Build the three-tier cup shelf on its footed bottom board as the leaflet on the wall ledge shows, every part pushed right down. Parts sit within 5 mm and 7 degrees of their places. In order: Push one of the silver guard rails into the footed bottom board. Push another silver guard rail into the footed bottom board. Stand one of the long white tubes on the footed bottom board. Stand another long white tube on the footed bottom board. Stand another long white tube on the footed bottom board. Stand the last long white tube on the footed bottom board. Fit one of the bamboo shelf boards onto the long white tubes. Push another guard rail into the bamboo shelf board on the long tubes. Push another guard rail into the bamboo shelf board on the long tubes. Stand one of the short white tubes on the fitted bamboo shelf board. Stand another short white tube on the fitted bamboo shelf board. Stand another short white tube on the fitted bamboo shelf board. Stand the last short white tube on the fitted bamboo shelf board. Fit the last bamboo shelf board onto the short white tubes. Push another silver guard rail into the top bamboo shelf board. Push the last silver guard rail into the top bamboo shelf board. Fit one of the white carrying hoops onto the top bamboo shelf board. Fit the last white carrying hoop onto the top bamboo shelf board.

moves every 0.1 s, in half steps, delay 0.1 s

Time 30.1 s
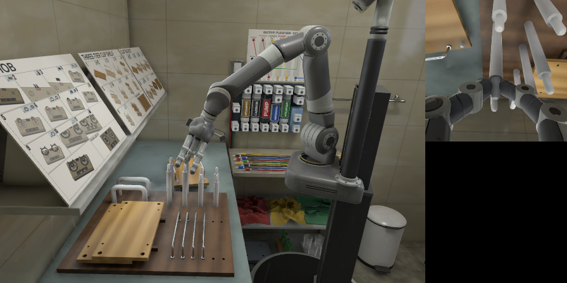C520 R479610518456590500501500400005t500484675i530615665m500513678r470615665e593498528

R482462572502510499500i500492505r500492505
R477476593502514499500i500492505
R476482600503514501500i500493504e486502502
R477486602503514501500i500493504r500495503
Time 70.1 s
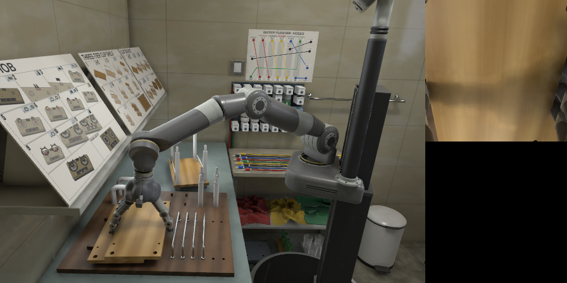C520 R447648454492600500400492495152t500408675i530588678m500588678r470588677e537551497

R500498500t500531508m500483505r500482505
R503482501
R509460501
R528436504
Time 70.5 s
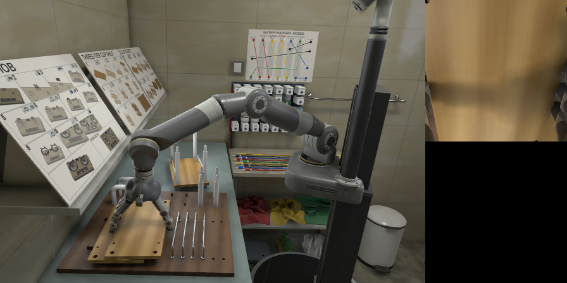C520 R447646454492600500400492495152t500410676i530588678m500588678r470588677e537550497

R541422511500498500500
R539418532
R531422556502498499500
R525426572501496497500
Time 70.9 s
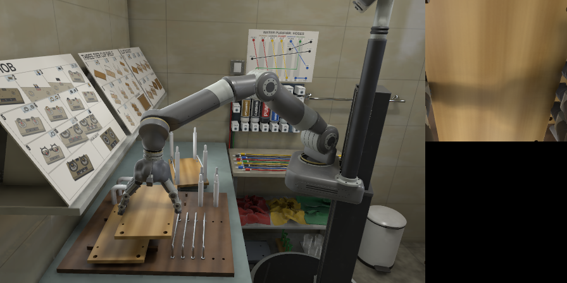C520 R455630458492600499401492494152t500410676i530589678m500588678r470588677e544536501

R523428579501496497500
R522430582
R522430582501496497500
R520432582
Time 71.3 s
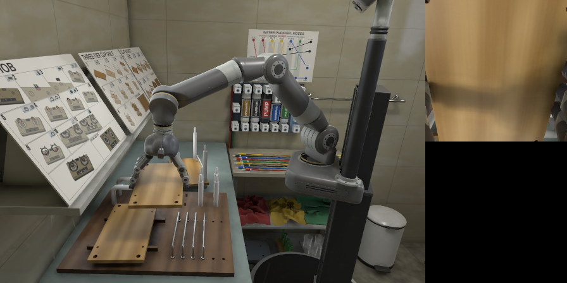C520 R460615475492600500401492491152t500410676i530589678m500588678r470588677e553522511

R520436587502496499500
R521440589502496499500
R522444591501496497500
R521452595
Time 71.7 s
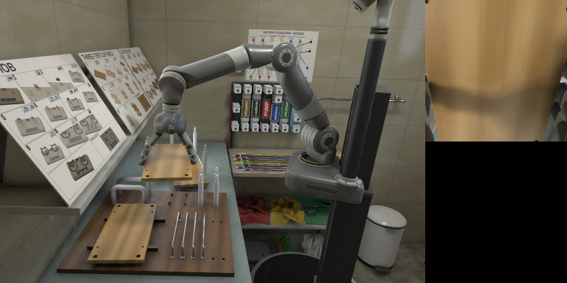C520 R465602494492600500401492487152t500410676i530589678m500588678r470588677e562513520

R521462599501498497500
R519470600499496498500
R515478602500496500500
R512486605502496499500
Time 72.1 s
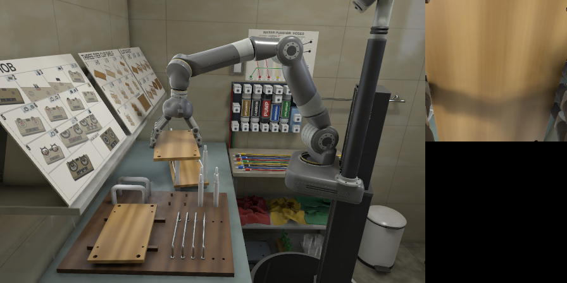C520 R469594516493600499401493484152t500410676i530589678m500588678r470588677e569507529

R510492606501496497500
R510496604
R509498607500498500500t500529507m500482505r500481505
R508500605500496500500
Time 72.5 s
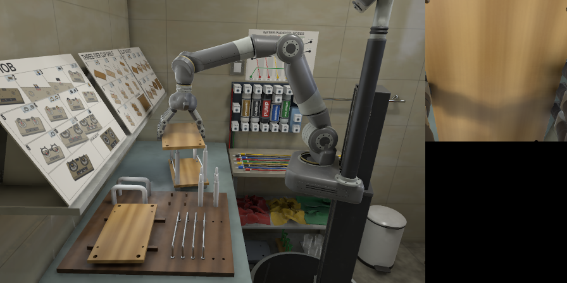C520 R471593540494600499402494481152t500410676i530589678m500588678r470588677e572505536

R506504605
R505506604502498499500
R506506601502496499500
R505514587
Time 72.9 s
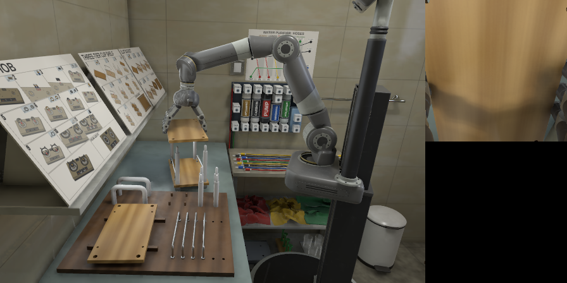C520 R473595563494600499403494478152t500410676i530589678m500588678r470588677e572506542

R504526568
R503534533500500500500
R502532510
R502518499
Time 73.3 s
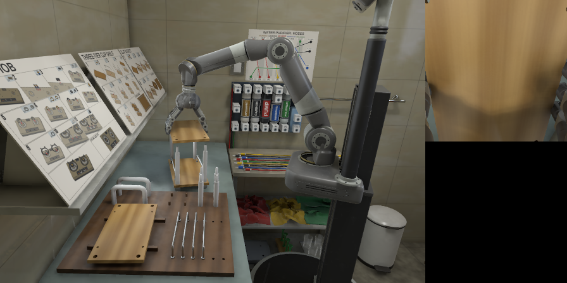C520 R473601575494600498403494477152t500410676i530589678m500588678r470588677e569508547

hold
hold
hold
R502504499499498503500
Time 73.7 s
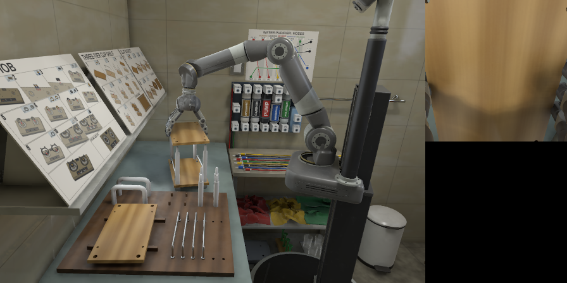C520 R473603575494600499403494478152t500410676i530589678m500588678r470588677e569508547

R504510500497498503500
R504512500
R502510499
R502512499
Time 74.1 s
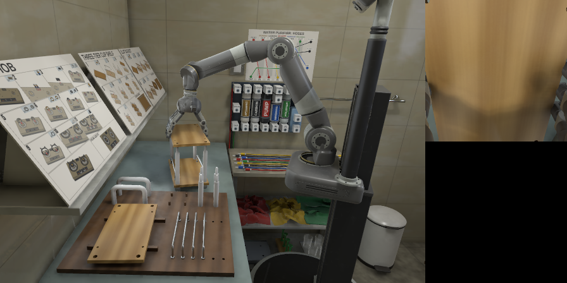C520 R474605575493600498403492477152t500410676i530589678m500588678r470588677e569508548

R502510499
R500504500
hold
hold
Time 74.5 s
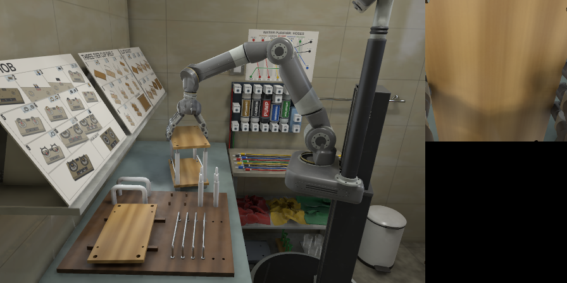C520 R474608575493600498403492477152t500410676i530589678m500588678r470588677e569508548

Rt500528507r500480505
R500500500
R500510500
R502520499
